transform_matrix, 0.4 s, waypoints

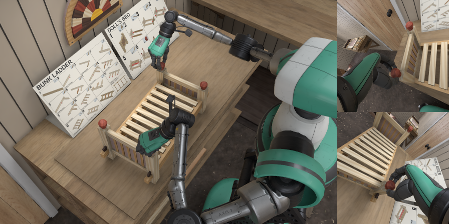R 591 -305 216, 0 0 -100, 26 97 0, 25, tips 15 25 124, 24 65 125, 6 65 125, -10 43 56, -22 42 51. L 450 150 280, 1 0 -100, -86 -51 -1, 25, tips 15 -25 124, 24 -66 125, 6 -64 125, -10 -43 56, -22 -42 51. Base. Camera 184 659 1320, 21 -54 -82, -93 -36 0
right matrix: -0.967 0.255 0.003 0.591 0.255 0.967 -0.001 -0.305 -0.004 0.000 -1.000 0.216; gripper: 0.025; thumb: 0.015 0.025 0.124; index: 0.024 0.065 0.125; middle: 0.006 0.065 0.125; ring: -0.010 0.043 0.056; little: -0.022 0.042 0.051
left matrix: 0.511 -0.860 0.006 0.450 -0.860 -0.511 0.003 0.150 0.001 -0.006 -1.000 0.280; gripper: 0.025; thumb: 0.015 -0.025 0.124; index: 0.024 -0.066 0.125; middle: 0.006 -0.064 0.125; ring: -0.010 -0.043 0.056; little: -0.022 -0.042 0.051
base: 0.000 0.000 0.000

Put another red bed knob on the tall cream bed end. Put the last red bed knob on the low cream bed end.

right matrix: -0.922 0.387 0.003 0.590 0.387 0.922 -0.001 -0.305 -0.003 0.000 -1.000 0.214; gripper: 0.010; thumb: 0.017 0.052 0.115; index: 0.022 0.050 0.120; middle: 0.005 0.054 0.121; ring: -0.011 0.043 0.056; little: -0.021 0.041 0.051
left matrix: 0.388 -0.922 0.004 0.451 -0.922 -0.388 0.008 0.146 -0.006 -0.007 -1.000 0.279; gripper: 0.009; thumb: 0.019 -0.047 0.117; index: 0.022 -0.052 0.120; middle: 0.006 -0.057 0.122; little: -0.021 -0.042 0.050
